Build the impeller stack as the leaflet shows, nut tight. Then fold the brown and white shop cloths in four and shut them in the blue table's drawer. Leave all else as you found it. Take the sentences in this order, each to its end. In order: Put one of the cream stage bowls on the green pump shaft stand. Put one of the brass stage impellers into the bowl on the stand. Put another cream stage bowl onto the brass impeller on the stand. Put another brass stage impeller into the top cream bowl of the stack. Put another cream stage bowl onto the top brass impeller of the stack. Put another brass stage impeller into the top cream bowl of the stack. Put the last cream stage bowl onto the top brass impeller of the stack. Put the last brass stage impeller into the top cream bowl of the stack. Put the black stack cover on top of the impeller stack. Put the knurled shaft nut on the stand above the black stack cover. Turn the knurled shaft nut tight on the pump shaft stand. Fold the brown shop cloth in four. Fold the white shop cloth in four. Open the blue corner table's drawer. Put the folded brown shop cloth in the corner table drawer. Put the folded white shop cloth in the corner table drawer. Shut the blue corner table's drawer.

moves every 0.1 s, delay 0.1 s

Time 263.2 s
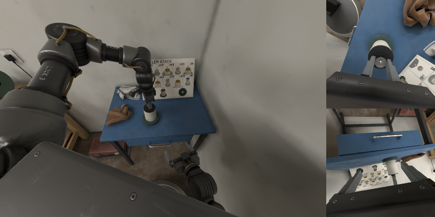C551 R522650303467547582407500462110e552643184 L483631361501600500465500594031e429539347 E518550

L500499500500509500500
L500500500500508500500
L500500500500508500500
L500500500500508500500
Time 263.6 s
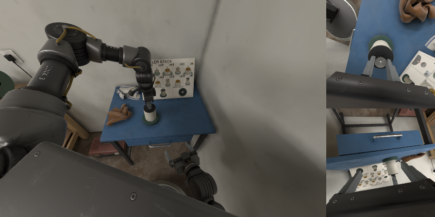C551 R522650303467547582407500462110e552643184 L483631362501600500477500597031e429538347 E518550

L500500500500508500500
L500500500500508501500
L500500500500508501500
L500500500500508500500
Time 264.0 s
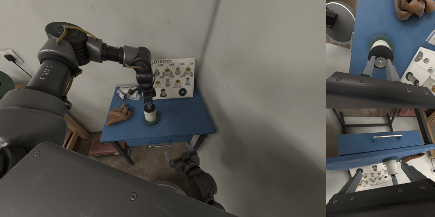C551 R522650303467547582407500462110e552643184 L483631362500600500486500599030e430538347 E518550

hold
hold
hold
L499500500500502500520
hold
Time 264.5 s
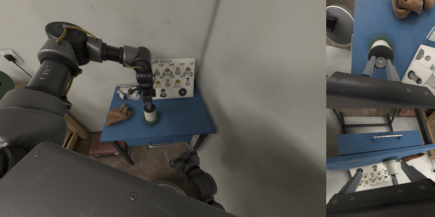C551 R522650303467547582407500462110e552643184 L483631362500600500491500600030e430538347 E518550

hold
hold
hold
hold
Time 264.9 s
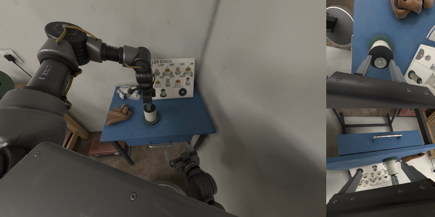C551 R522650303467547582407500462110e552643184 L483631362500600500492500600050e429538347 E518550

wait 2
L500497500
L500493500
L500486500
L499481500
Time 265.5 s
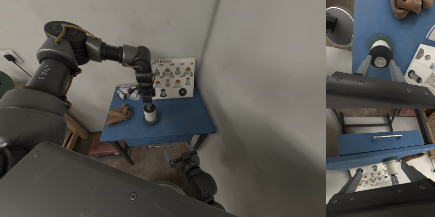C551 R522650303467547582407500462110e552643184 L483630361500600500492500600050e429537346 E518550

L495476499501503501500
L489474497501506502500e496473493
L482473495501510504500e494466490
L476474494500513505500e490469489
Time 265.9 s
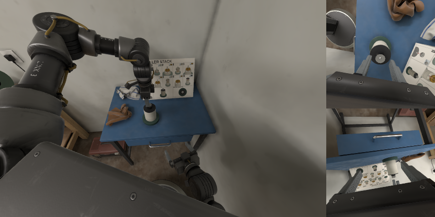C551 R522650303467547582407500462110e552643184 L481622361499600501496499600050e427531345 E518550

L472475492500516506500
L470476492501517506500
L469476492501518506500e484473485
L469476492501518506500e486471483
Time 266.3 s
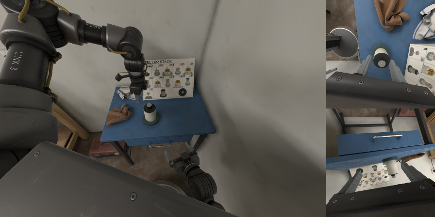C551 R522650303467547582407500462110e552643184 L471612358492600503517498599050e422520340 E518550

L472477493500516506500e486475484
L476481494500513505500e487484487
L483487496500509503500
L489492498500506502500
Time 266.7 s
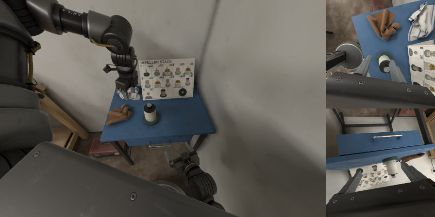C551 R522650303467547582407500462110e552643184 L459603356486599506538499592050e416511334 E518550

L495496499500503502500
hold
hold
hold
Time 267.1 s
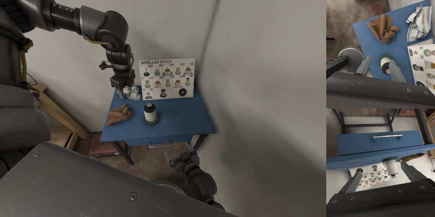C551 R522650303467547582407500462110e552643184 L457601355484598507544500590050e414509332 E518550

hold
B500500501
B500500505
B500500511
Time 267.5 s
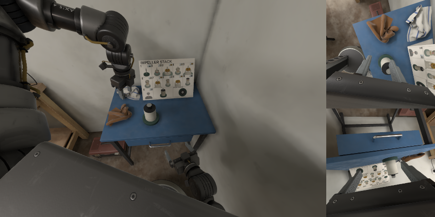C551 R522650303467547582407500462110e552643184 L457601355484598507543500590050e415509332 E518550

B500500517
B500500523
R499500500 L498500500 B500500529
B500500535
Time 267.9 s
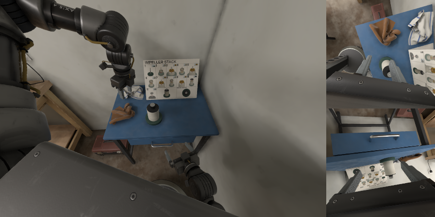C551 R522650303467547582407500462110e552643184 L457601355484598507543500590050e414509332 E518550

L499500499 B500500540
B500500544
B500500549
B500500555
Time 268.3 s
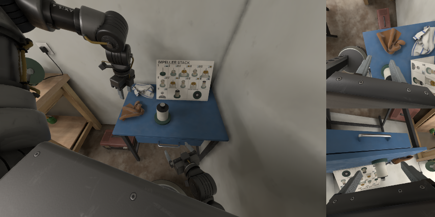C551 R522650303467547582407500462110e552643184 L456601355484598507543500590050e414509332 E518550

B500500560
L499500500 B500500563
B500500567
B500500571
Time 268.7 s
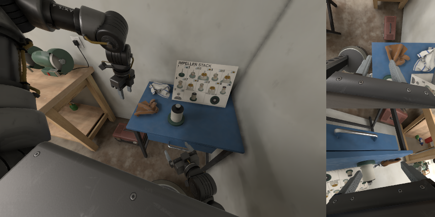C551 R522650303467547582407500462110e552643184 L456601355484598507543500590050e414509332 E518550

R499500500 B500500575
B500500578
L499500499 B500500579
B500500583
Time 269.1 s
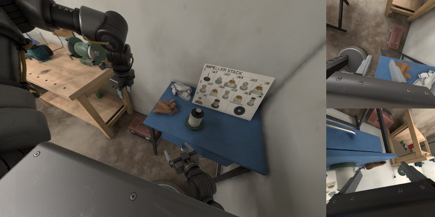C551 R521650303467547582407500462110e552643184 L456601355484598507543500590050e414509332 E518550

B500500584
B500500586
B500500586
B500500588
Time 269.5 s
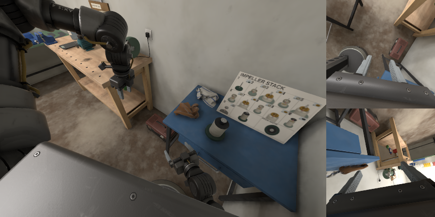C551 R522650303467547582407500462110e552643184 L456601355484598507543500590050e414509332 E518550

B500500589
B500500588
B500500587
B500500586
